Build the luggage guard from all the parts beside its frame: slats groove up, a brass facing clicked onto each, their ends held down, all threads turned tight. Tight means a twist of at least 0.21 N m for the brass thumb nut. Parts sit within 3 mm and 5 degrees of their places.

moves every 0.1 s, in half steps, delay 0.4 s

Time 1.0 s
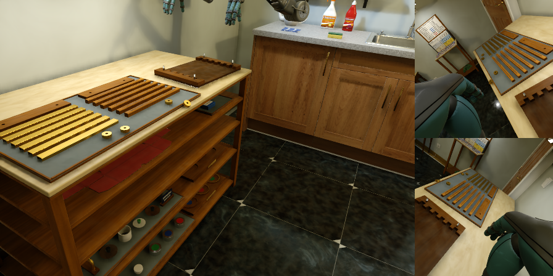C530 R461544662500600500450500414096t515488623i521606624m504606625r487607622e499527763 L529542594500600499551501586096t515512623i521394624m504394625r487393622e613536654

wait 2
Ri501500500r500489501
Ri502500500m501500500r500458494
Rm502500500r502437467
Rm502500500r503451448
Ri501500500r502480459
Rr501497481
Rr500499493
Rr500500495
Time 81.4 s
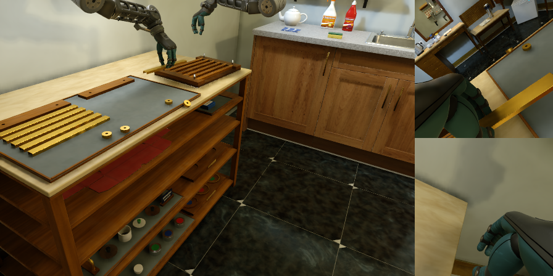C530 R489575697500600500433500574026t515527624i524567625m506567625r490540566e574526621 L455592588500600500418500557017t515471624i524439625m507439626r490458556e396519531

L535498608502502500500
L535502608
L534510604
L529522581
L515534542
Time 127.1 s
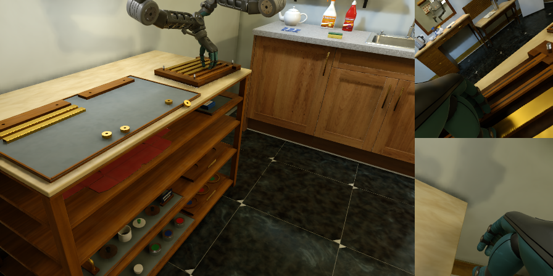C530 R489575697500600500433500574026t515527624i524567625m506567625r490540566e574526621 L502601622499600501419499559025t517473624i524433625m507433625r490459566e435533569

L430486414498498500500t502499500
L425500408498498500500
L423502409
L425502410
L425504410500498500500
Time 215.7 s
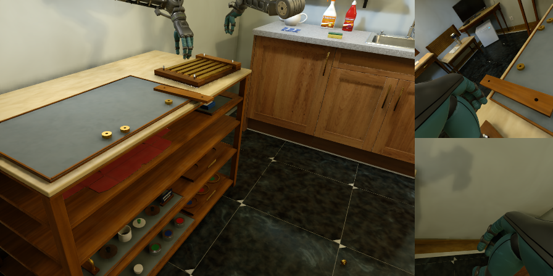C530 R535575709500600500459500591026t515527624i524567625m506567625r490540566e592526611 L473577579500600499443501582066t515494625i524412626m507413626r490460566e381506580

L494498578500434500500
L494498564500446500500
L497498543502462500500
L499498520502480500500
hold
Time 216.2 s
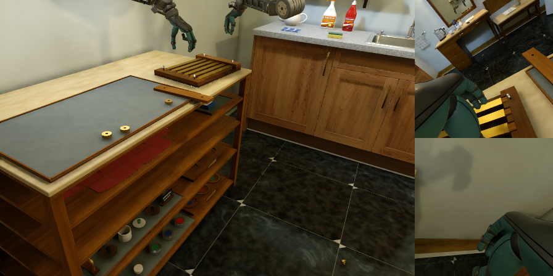C530 R535575709500600500459500591026t515527624i524567625m506567625r490540566e592526611 L472575601500600499405500533066t515494625i524412626m507413626r490460566e376498574

hold
hold
hold
hold
B500500502
B501500506
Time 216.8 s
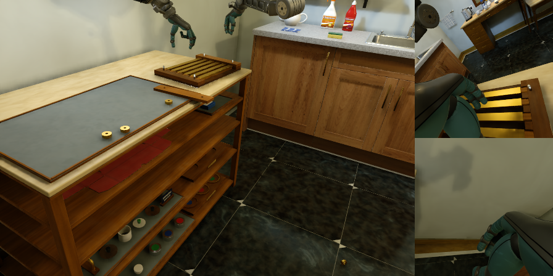C530 R535575709500600500459500591026t515527624i524567625m506567625r490540566e592526611 L471575609500600500400500510066t515494625i524412626m507413626r490460566e375497571

B501500512
B500499518
B500499524
L502500500 B501498530
B502498535
B502498540
B502497545
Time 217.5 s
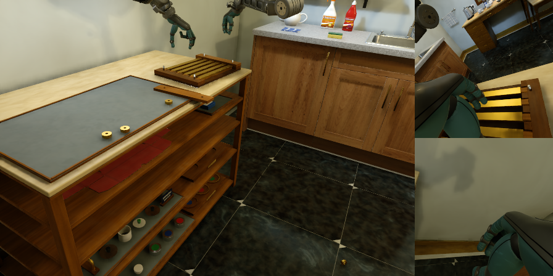C530 R532575711500600500456500590026t515527624i524567625m506567625r490540566e592526614 L471574608500600500400500507066t515494625i524412626m507413626r490460566e376497567

B501497550
B502496555
B502496559
B502495563
B502495567
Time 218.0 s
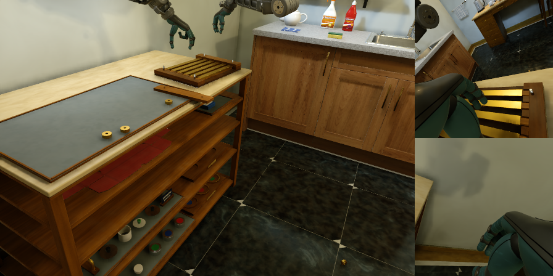C530 R517575714500600500445500584026t515527624i524567625m506567625r490540566e590526626 L470574605500600500400500494066t515494625i524412626m507413626r490460566e382497552

B502494572
B501493575
B501492578
B502492580
B501491583
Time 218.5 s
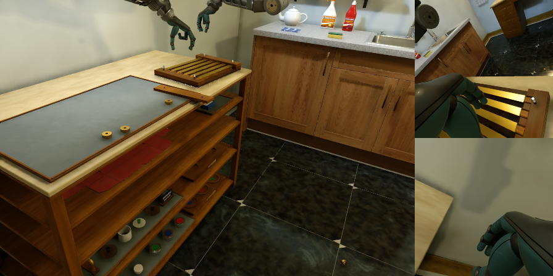C530 R494575716500600500428500570026t515527624i524567625m506567625r490540566e583526646 L471574599500600500404500472066t515494625i524412626m507413626r490460566e396497528

B500491586
B499491588
B499491588
B499490589
B498490590
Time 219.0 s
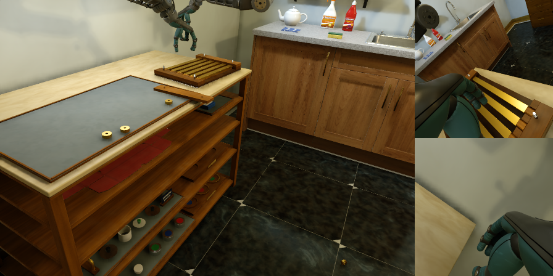C530 R464575711500600500412500547026t515527624i524567625m506567625r490540566e570526669 L475574593500600500415500447066t515494625i524412626m507413626r490460566e423497503

B497490591
B496491591
B496491590
B495491589
B495492588
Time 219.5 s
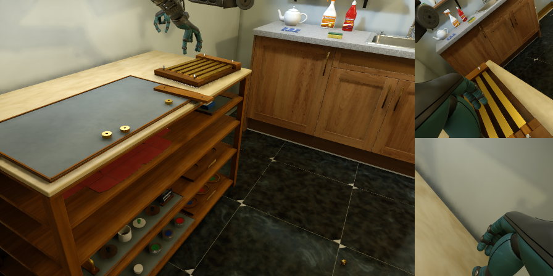C530 R435575696500600500401500517026t515527624i524567625m506567625r490540566e549526689 L483574587500600500437500423066t515494625i524412626m507413626r490460566e462497486

B495492587
B495493585
B494494583
B494495580
B494495578
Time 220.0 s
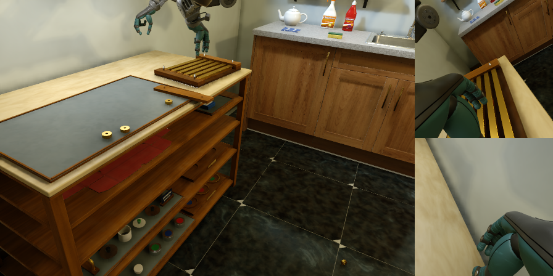C530 R414575671500600500401500484026t515527624i524567625m506567625r490540566e524526701 L495574583500600500465500406066t515494625i524412626m507413626r490460566e507497481

B494496574
B495496571
B495497567
B495498563
B496498558
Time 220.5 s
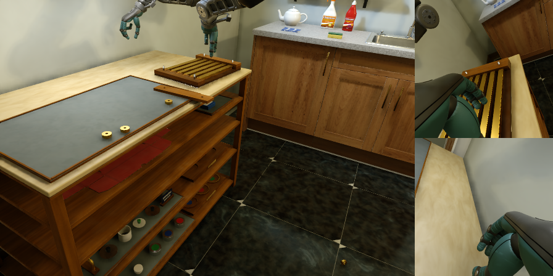C530 R404575643500600500410500456026t515527624i524567625m506567625r490540566e500526704 L507574583500600500494500400066t515494625i524412626m507413626r490460566e548497488

B497498554
B497499549
B497499544
B497499539
B497500534
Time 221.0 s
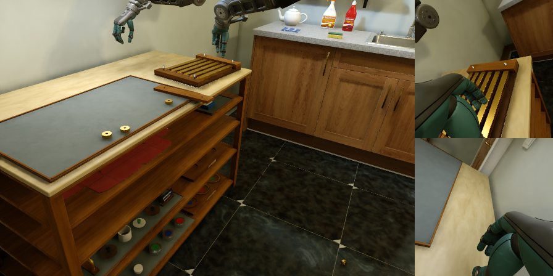C530 R403575618500600500423500436026t515527624i524567625m506567625r490540566e482526700 L517574584500600500517500402066t515494625i524412626m507413626r490460566e579497502

B498500529
B499499523
B499500517
B499500511
B500500506
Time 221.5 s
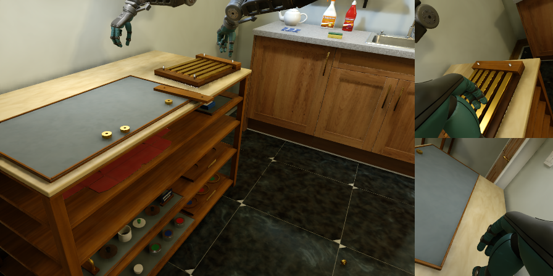C530 R405575602500600500434500425026t515527624i524567625m506567625r490540566e471526695 L523575585500600500532500405066t515494625i524412626m507413626r490460566e597497514

hold
hold
hold
hold
hold
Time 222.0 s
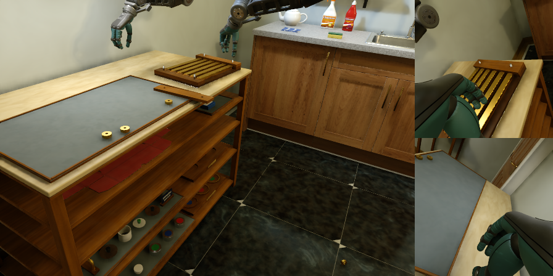C530 R406575596500600500438500421026t515527624i524567625m506567625r490540566e467526692 L525575586500600500538500407066t515494625i524412626m507413626r490460566e604497519

hold
hold
hold
L496498503504498499500
L495496507508494499500
L491492507510490498500
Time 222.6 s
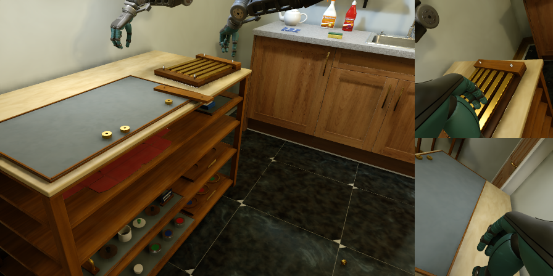C530 R406575596500600500438500421026t515527624i524567625m506567625r490540566e467526692 L525574586500600500538500407066t515494625i524412626m507413626r490460566e604497519

L489490510514488498500
L483488511518486497500
L480486513522482497500e493498493
L476482512523478494500e491498491
L471478511525476494500e493498493
L463474508528472496500e493498495
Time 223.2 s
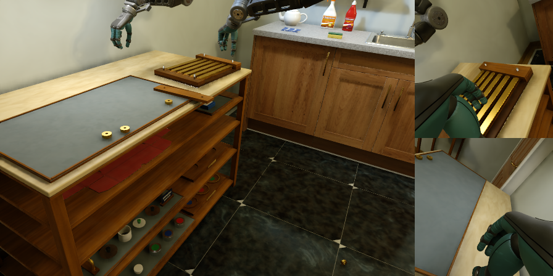C530 R406575596500600500438500421026t515527624i524567625m506567625r490540566e467526692 L524573588501600507543506410066t515494625i524412626m507413626r490460566e604497519

L458472504532468495500e493498495
L453470499533466493500e493498493
L446468492533462491500e491498493
L441466485535458491500e491498493
L435466474537454488500e493498493
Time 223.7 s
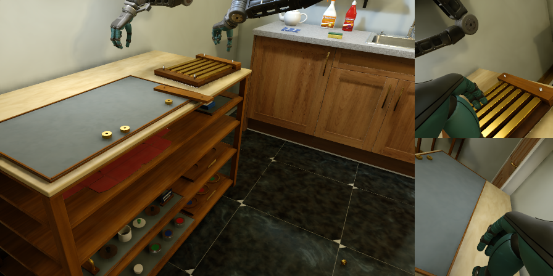C530 R406575596500600500438500421026t515527624i524567625m506567625r490540566e467526692 L517568592501596529560522423066t515494625i524412626m507413626r490460566e602496517

L434468464537452488500e493498493
L428470453536448486500e491496493
L426474443538446484500e491496493
L427478432538442482500e491496493
L431486422537440480500e491498493
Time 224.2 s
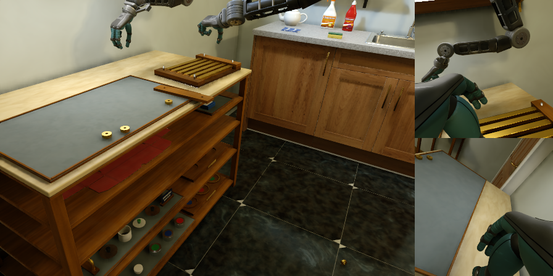C530 R406575596500600500438500421026t515527624i524567625m506567625r490540566e467526692 L502559590493582556584535459066t515494625i524412626m507413626r490460566e600496515

L436492411537440480500e493498493
L441498404535440478500
L446506399534438474500
L455514396536438472500
L467522394536438472500
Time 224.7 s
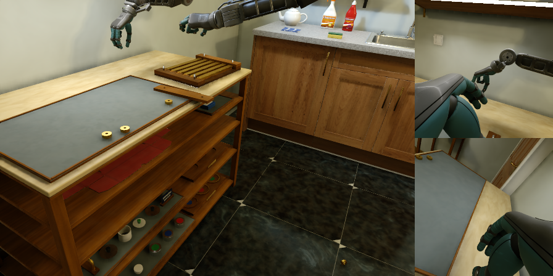C530 R406575596500600500438500421026t515527624i524567625m506567625r490540566e467526692 L483551574472563573595526515066t515494625i524412626m507413626r490460566e597495513

L478528396536440470500e493498495
L489532403534442470500
L498536409534444468500
L507538416533446466500
L513540425533450466500e489494492
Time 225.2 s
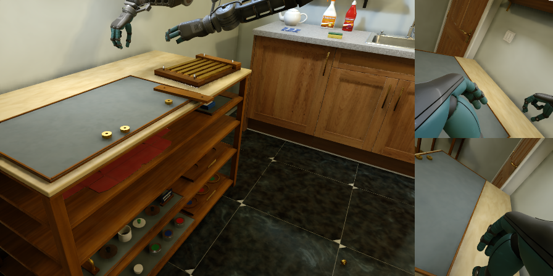C530 R406575596500600500438500421026t515527624i524567625m506567625r490540566e467526692 L469553548445549568575492566066t515494625i524412626m507413626r490460566e594493510

L520540436533452466500e491498495
L526538447533456466500e493498495
L528534457532460469500e491494493
L529530467530462471500
L531526477530466471500
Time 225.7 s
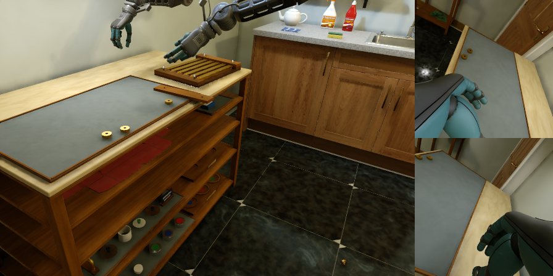C530 R406575596500600500438500421026t515527624i524567625m506567625r490540566e467526692 L468562524429548551528453584066t515494625i524412626m507413626r490460566e592492508

L530522485528470471500
L529516489526474474500
L526514496525476476500
L524510500523480480500
L521506503522482482500
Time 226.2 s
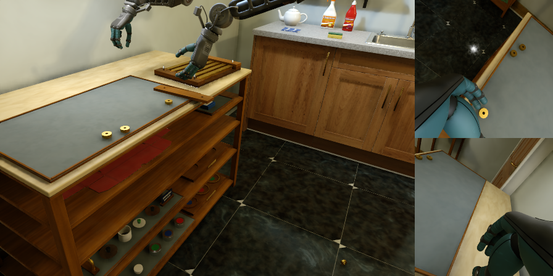C530 R406575596500600500438500421026t515527624i524567625m506567625r490540566e467526692 L476571513426555540484429568066t515494625i524412626m507413626r490460566e590490507

L519504503520486483500
L515502504516488485500
L511500504515490490500
L509500505511494492500
L507500503507496495500e497492494
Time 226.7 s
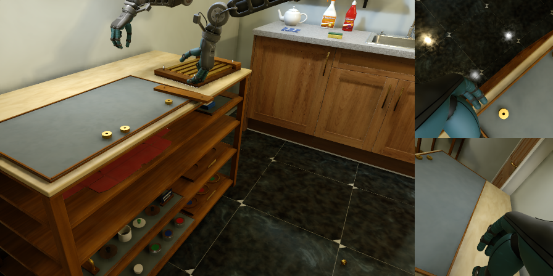C530 R406575596500600500438500421026t515527624i524567625m506567625r490540566e467526692 L483574512430560538457422545066t515494625i524412626m507413626r490460566e588490506

hold
L502500500
hold
hold
hold
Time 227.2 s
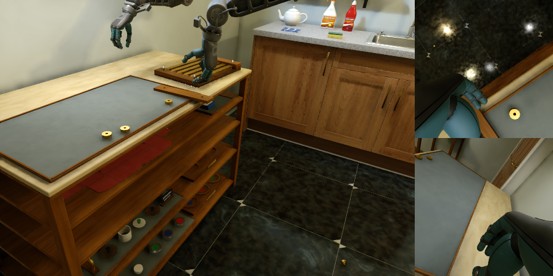C530 R406575596500600500438500421026t515527624i524567625m506567625r490540566e467526692 L486575513432562540447422532066t515494625i524412626m507413626r490460566e587489505

L518512501505500507500t500494500i500505500m500507500
L540528500511500517500t500489500i500510500m500512500
L571548499518500526500t500489500i500510500m500512500
L585558499524502535500t500490500i500511500m500508500
L588560496522500537500t500491500i500506500m500506500
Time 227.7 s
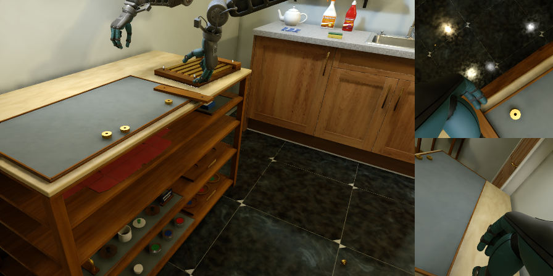C530 R406575596500600500438500421026t515527624i524567625m506567625r490540566e467526692 L486575513432562540447421532066t515494625i524412626m507413626r490460566e587488505

L580554496519498533500t500497500i500507500e549518539
L572552497517500532500t500497499m500503499e540538550
L571556501517500532500t500497499i500504499m499503499e529554556
L569560503519500531500t500498500i500501500m500501500
L544560509514500528500
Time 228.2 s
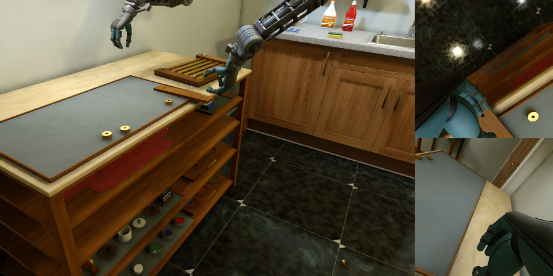C530 R406575596500600500438500421026t515527624i524567625m506567625r490540566e467526692 L504587513420535548470406517035t515478625i524427626m507429626r490460566e601488511

L507558517509500519500i500499500
L481550521504500510500
L474538518
L483522511
hold
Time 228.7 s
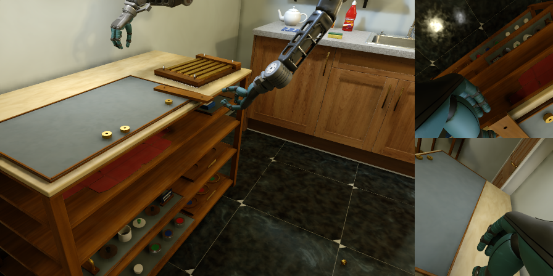C530 R406575596500600500438500421026t515527624i524567625m506567625r490540566e467526692 L519601514414506551495400503030t515476624i524431626m507431626r490460566e606501524

L498502500
L500500500
hold
L490500502
L480500503498500500500
